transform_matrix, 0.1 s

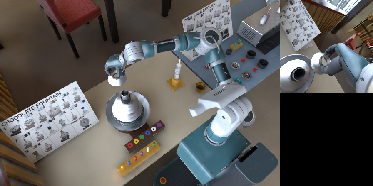R 576 106 340, 1 0 -100, 87 50 0, 45, tips 14 17 124, 24 76 125, 6 77 125, -10 42 56, -22 42 51. Base. Camera -21 362 1222, 43 -28 -86, -59 -81 -3
matrix: -0.501 0.866 0.005 0.576 0.866 0.501 0.000 0.106 -0.002 0.005 -1.000 0.340; gripper: 0.045; thumb: 0.014 0.017 0.124; index: 0.024 0.076 0.125; middle: 0.006 0.077 0.125; ring: -0.010 0.042 0.056; little: -0.022 0.042 0.051
base: 0.000 0.000 0.000

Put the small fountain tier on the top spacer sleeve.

matrix: -0.502 0.865 0.000 0.533 0.865 0.502 -0.001 0.112 -0.001 -0.001 -1.000 0.370; gripper: 0.030; thumb: 0.016 0.037 0.120; index: 0.022 0.066 0.123; middle: 0.006 0.067 0.122; little: -0.021 0.041 0.051
